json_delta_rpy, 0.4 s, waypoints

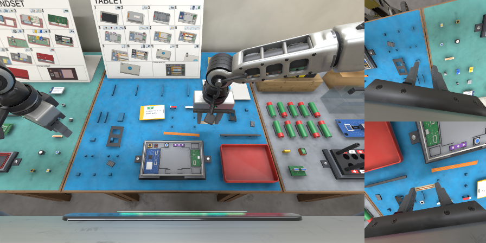R 402 -88 59, 0 0 -100, 2 100 0, 49. L 334 350 112, 0 0 -100, 41 91 0, 32. Base. Head 0 58. Camera 109 0 519, 53 0 -85, 0 -100 0

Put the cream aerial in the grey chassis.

{"right": {"position": {"x": -112.0, "y": 80.3, "z": -0.2}, "rotation": {"roll": 0.0, "pitch": -0.1, "yaw": 0.5}, "grip": 0.41}, "head": {"pan": 0.0, "tilt": -0.1}}
